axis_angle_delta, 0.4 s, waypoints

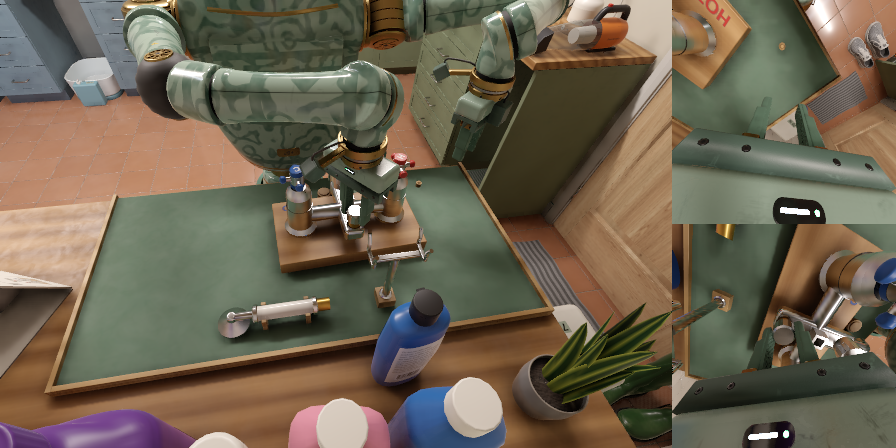R 511 95 1010, 1 1 -100, -79 -61 -1, 29. L 399 338 1033, 0 1 -100, -60 80 0, 34. Base. Camera 892 -19 1440, -63 13 -76, 17 98 3

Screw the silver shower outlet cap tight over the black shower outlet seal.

right position: 0.1 0.1 -0.1; rotation: 0.01 0.01 -1.00 51.8; gripper: 0.0
left position: 0.0 0.0 0.0
base: 0.0 0.0 0.0
